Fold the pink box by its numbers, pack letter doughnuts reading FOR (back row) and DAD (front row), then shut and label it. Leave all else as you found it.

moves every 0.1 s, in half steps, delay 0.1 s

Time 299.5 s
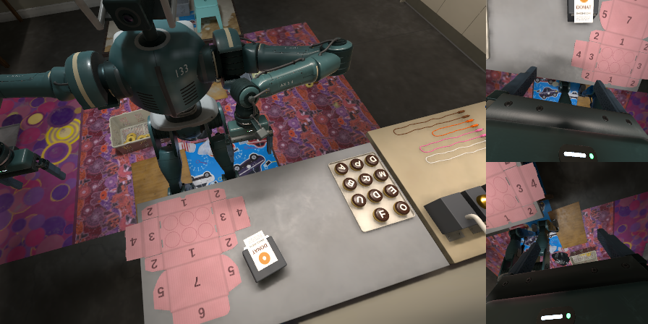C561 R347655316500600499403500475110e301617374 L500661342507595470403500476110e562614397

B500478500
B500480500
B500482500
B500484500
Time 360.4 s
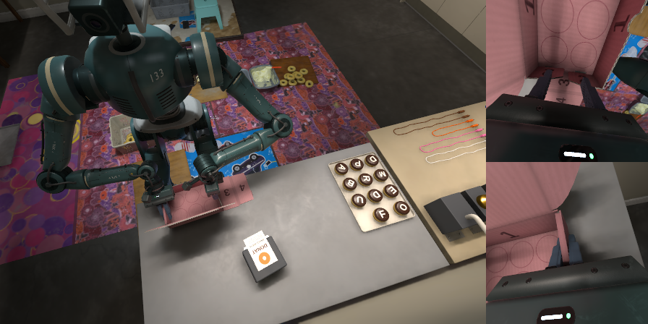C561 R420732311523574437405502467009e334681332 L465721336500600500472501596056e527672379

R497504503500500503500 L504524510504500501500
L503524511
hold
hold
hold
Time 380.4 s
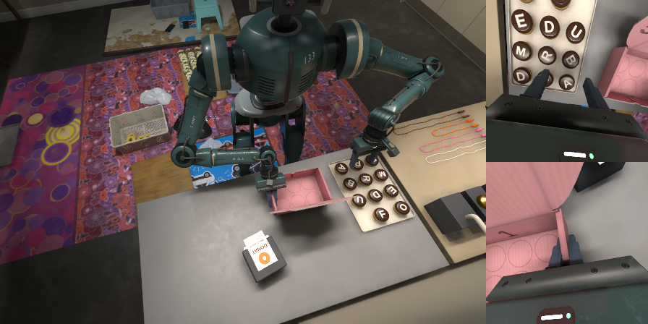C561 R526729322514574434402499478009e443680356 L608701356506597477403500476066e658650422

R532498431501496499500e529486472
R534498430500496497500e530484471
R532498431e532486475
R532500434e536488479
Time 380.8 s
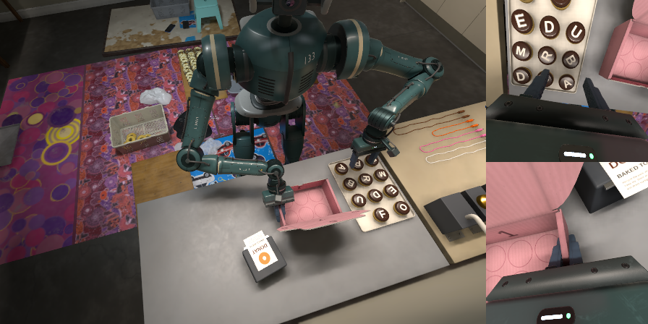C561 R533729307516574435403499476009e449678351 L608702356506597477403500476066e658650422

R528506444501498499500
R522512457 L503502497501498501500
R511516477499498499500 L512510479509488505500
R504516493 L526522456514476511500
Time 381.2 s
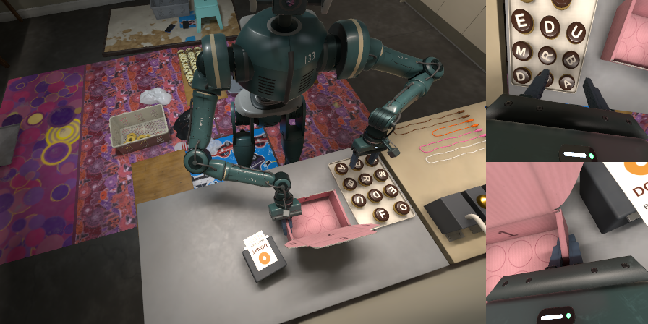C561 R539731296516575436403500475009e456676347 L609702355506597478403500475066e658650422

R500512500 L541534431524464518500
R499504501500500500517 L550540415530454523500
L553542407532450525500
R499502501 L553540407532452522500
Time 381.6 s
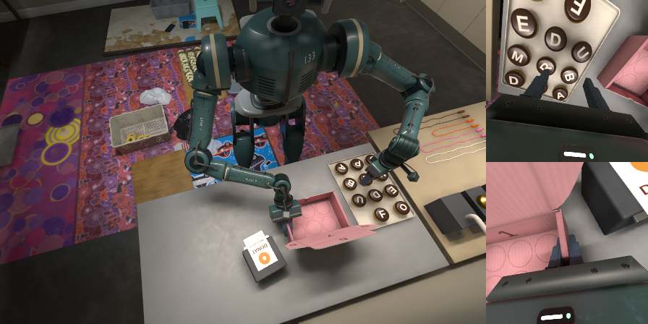C561 R539732296517574435403500474014e457677348 L618709340495600497415494448066e654659412

R497492506504500501500 L548536418529456519500
R496480510509500503500 L542532427524460518500
R495468514510500504500 L538530431523464516500
R493452521516500504500 L535526437520468514500
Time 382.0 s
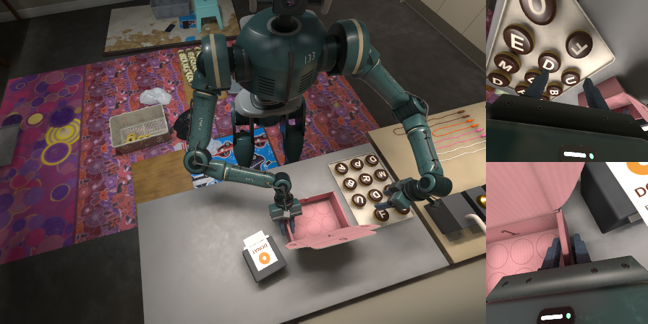C561 R538730298516577438403500474026e456676347 L627716323477596514436496423066e644666393

R489436529523500505504e488466478 L530520448517472511500
R478428529528498502500 L518512470509484505500
R464430523528494497500 L507504490503494500500
R438442510529490487500
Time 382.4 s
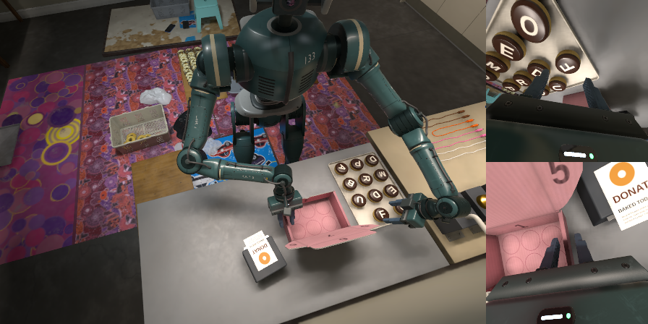C561 R535717303515587452404503474030e453670344 L631720314467592519449500414066e635663377

R419454498529488475500
R408464489529488470500
R405466489526486470500
R406464488525486468500
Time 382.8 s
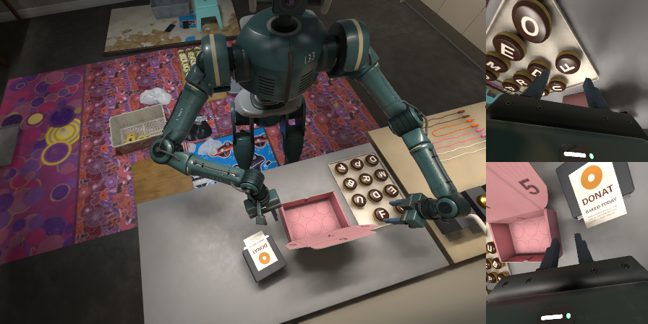C561 R518707302534590473409525468030e433663348 L631720314468593519449500414066e634663377

R409466488525486468500
R423470490521488473500
R445476494517490480500
R472486498508494488500
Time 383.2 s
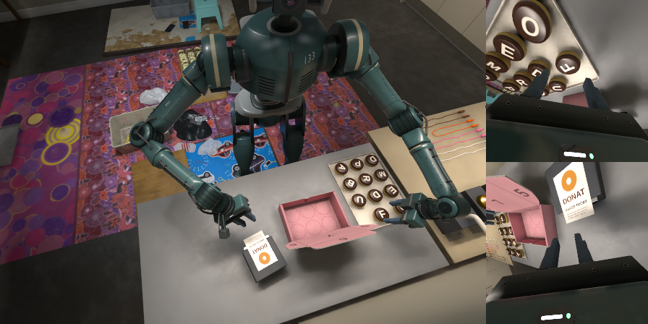C561 R500701300554584491419548466030e417656358 L631720314468593519449500414066e635663377

hold
hold
hold
hold
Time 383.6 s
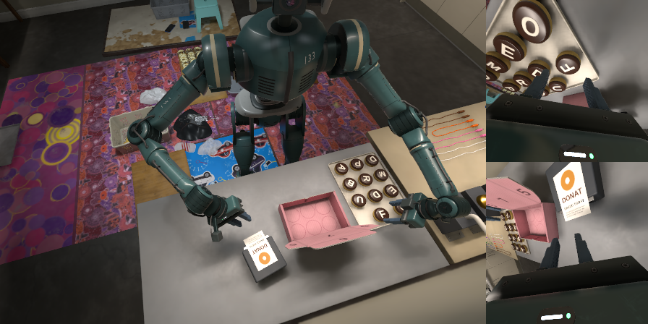C561 R497699300557582493421551466030e415656359 L632720314468593519449500414066e635663377

hold
R501502501 L503500500
hold
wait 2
L496514502
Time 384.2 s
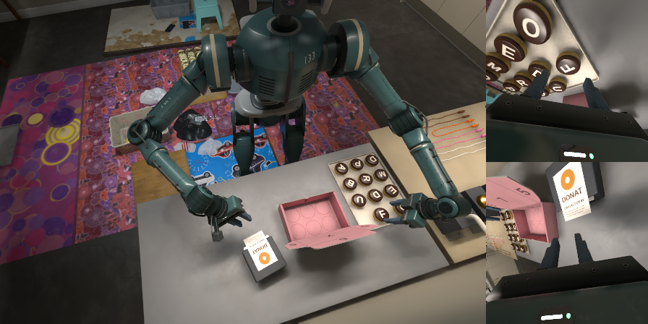C561 R498700300557582493421551465030e415656359 L632720314468593519449500414066e635663377

L494530503
L496544504
L497546503500498500500
L499540501
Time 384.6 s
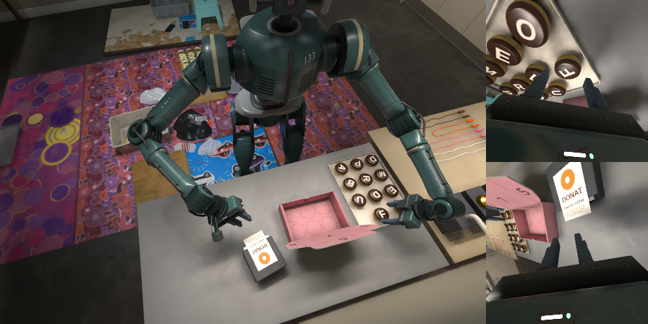C561 R498700300557582493421551466030e415656359 L631725315468593519449500414066e633665377

L500528500
L500516500
hold
hold
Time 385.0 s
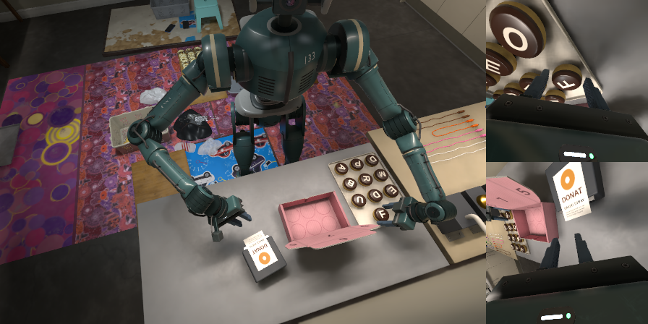C561 R498700300557582493421551466030e415656359 L631732315467593519450500413066e631667376

L500498500500500500482
hold
L500500500
hold
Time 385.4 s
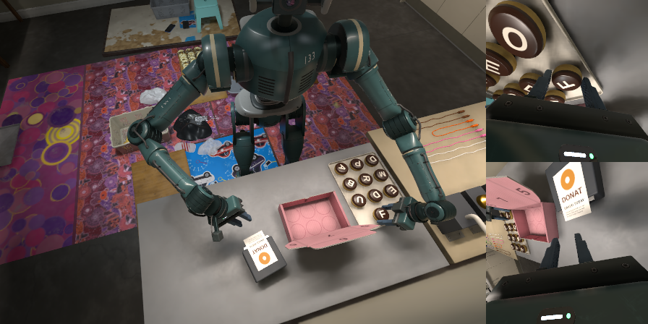C561 R498700300557582493421551466030e415656359 L631732315468593519450500413057e631667376

hold
hold
hold
hold
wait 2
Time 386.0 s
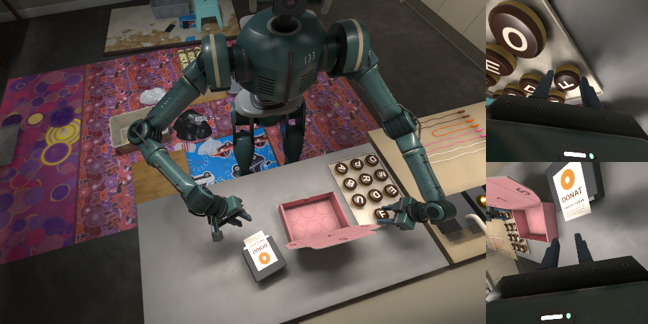C561 R498700300557582493421551466030e415656359 L631732315468593519450500413050e631667376

hold
L500482500
L500462500500502500500
L493444504500514500500
L483438509500530500500
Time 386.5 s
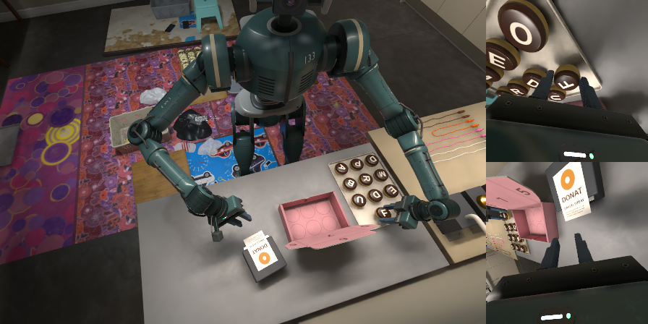C561 R498700300557582493421551466030e415656359 L631727315468593520449500414050e632666377

L471450516500552500500
L461468524501570501500e504490496
Re500492497 L455480524501578501500e503488494
L457484522501580501500e507476493
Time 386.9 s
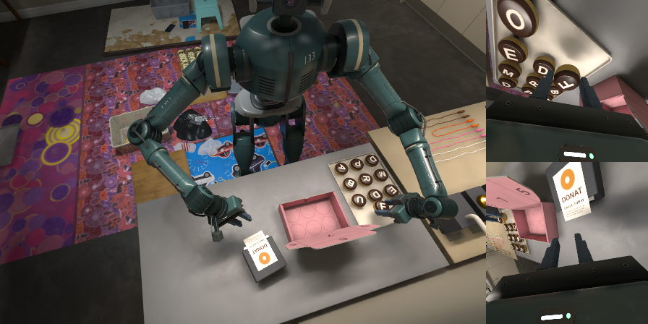C561 R498700300557582493421551466030e415656359 L624717319479593531418500442050e634664378

L458488521501578501500e508470488
L458490521501578501500e510466487
L459490516501578501500e504466484
L459490511501578501500e497472480
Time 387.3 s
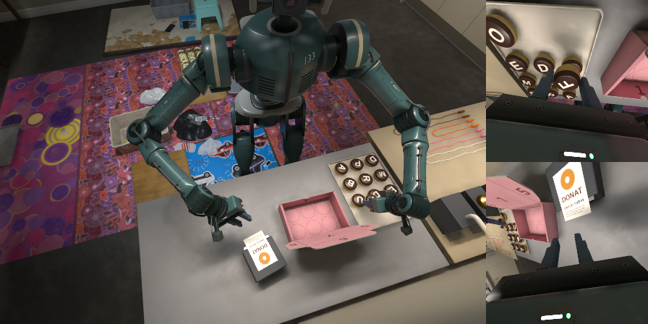C561 R498700300557582493421551466030e415655359 L615715323499593537400500497050e636658376

L459492502501578501500e491472478
L459494497501578501500e487480476
L459494491501578501500e481486476
L457496487501578501500
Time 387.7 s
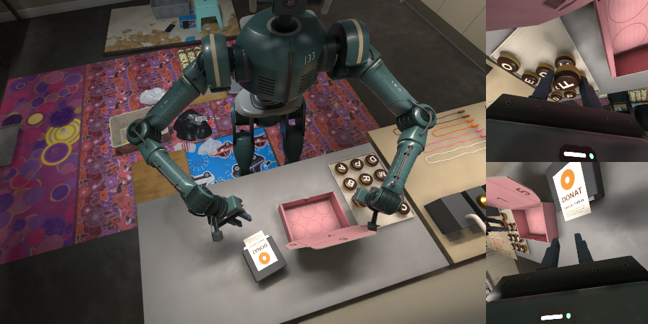C561 R498700300557582493421551466030e415655359 L607713324520593532415500552050e635653371

L459498480501578501500
L457500476500578500500
L457502470499578501500
L455502466499578501500
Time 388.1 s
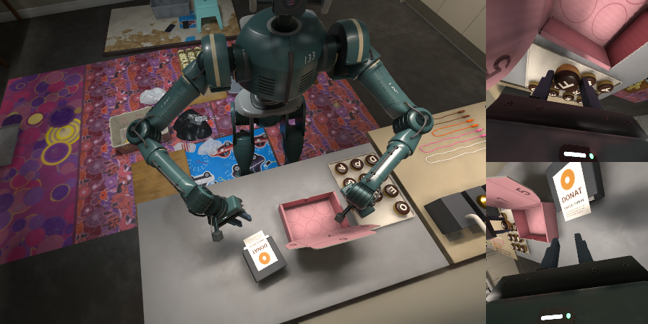C561 R498700300557582493421551466030e415655359 L597713319534593516457500590050e630651366

L455502466501578501500
L453504466501580501500e480488481
L451504464500580500500e485482483
L455502466500574500500
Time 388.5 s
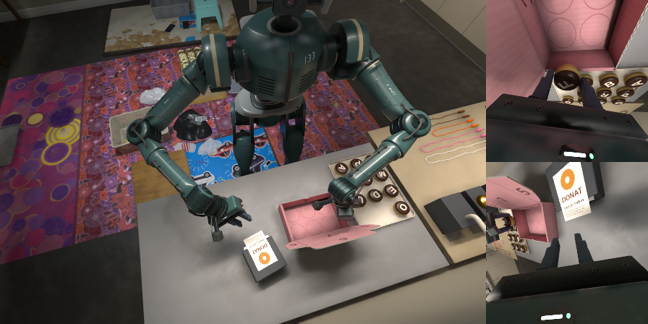C561 R498700300557582493421551466030e415655359 L588714312537593495514500599050e625650362

L471500478500546500500
L490500493500516500500
hold
hold
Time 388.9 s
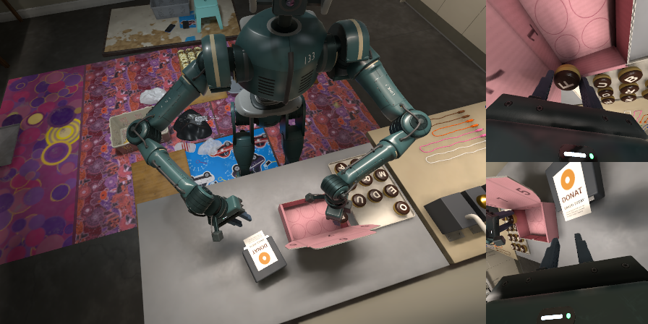C561 R498700300557582493421551465030e415655359 L583714308535593485541500591050e623648360

L488502492499518501500
L480502486499532501500
L486500489500526500500
L494500494
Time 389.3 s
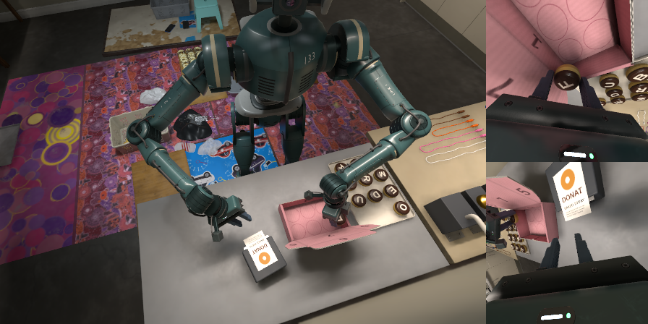C561 R498700300557582493421551466030e415655359 L580714307532593480553500585050e623647360

L499500499
hold
hold
L497514506
L493530510
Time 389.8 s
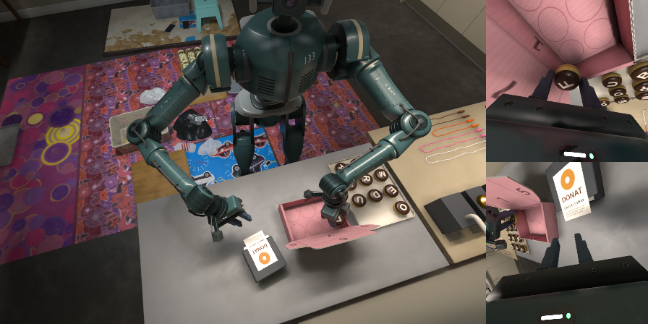C561 R498700300557582493421551466030e415655359 L580714306531593479555500584050e623647360

L492550509
L494560506
L499560504
L501552501
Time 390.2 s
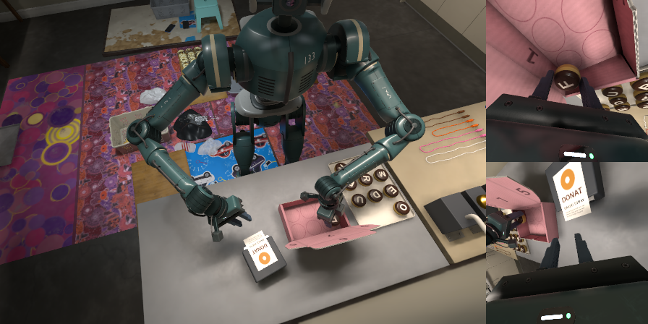C561 R498700300557582493421551466030e415655359 L578723308531593479555500584050e621652360

L500538500
L499522499500502500511
hold
L500502500
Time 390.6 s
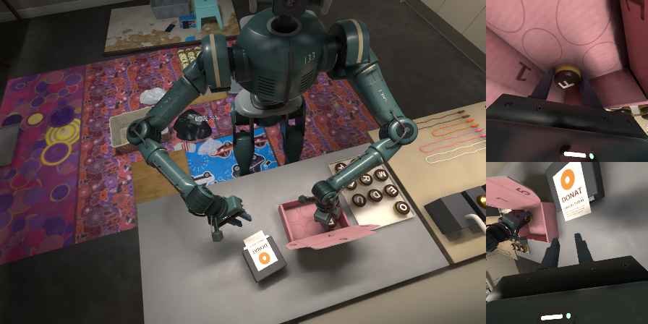C561 R498700300557582493421551466030e415655359 L578732308531593479555500584056e619656361

hold
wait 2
L500484500
L500464500
L500446500
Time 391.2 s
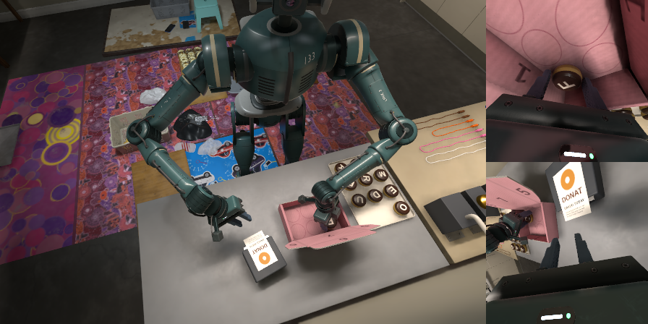C561 R498700300557582493421551466030e415655359 L578731308531593479555500583061e619656361

L500436500
L501428499
L509432505500496500505e518460498
L549456527500484500500
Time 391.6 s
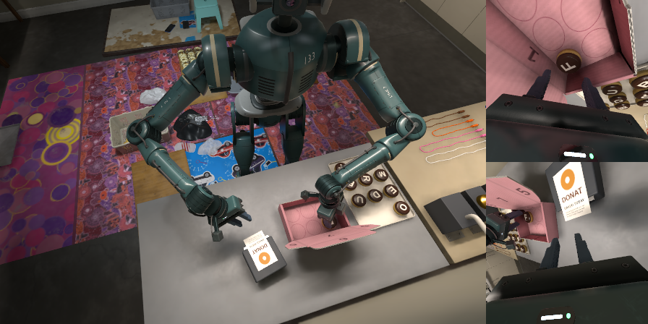C561 R498700300557582493421551466030e415655359 L578718308531593479555500583061e622650361

L593484553500470500500
L620500565501462501500
L624502561503462500500
L625506545501462499500
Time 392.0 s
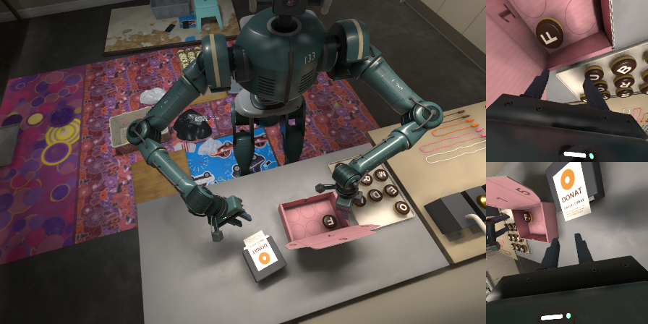C561 R498700300557582493421551465030e415655359 L595712317534593485539501592066e636646369

L627512530501462499500
L632518513500460500500
L632520501500462500500e529490542
L633522494501462499500e519492529
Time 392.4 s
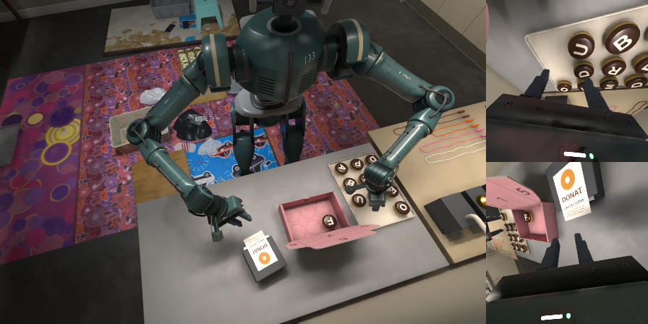C561 R498700300557582493421551466030e415655359 L622715324537593496512500599066e648644383

L627520491500464497500e510498518
L607518495499470499500e506502511
L579512495499478499500
L544506498500488500500
